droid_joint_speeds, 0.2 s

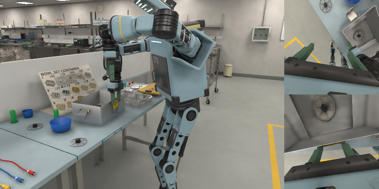R joints 92 4 -101 91 82 -80 126, 380 51 110, 0 -1 -100, -61 -79 1, 59. L joints 127 44 -111 107 108 -83 58, 432 218 304, 0 0 -100, 0 -100 0, 110. Torso joints 508. Base. Camera 577 1258 510, -28 -92 -28, -96 29 1

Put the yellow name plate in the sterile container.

[-0.02, -0.07, 0.00, -0.16, 0.11, -0.09, -0.11, 0.55, 0.00, -0.01, 0.00, 0.00, 0.00, 0.00, 0.00, 0.00, 0.000, 0.000, 0.000, 0.00]
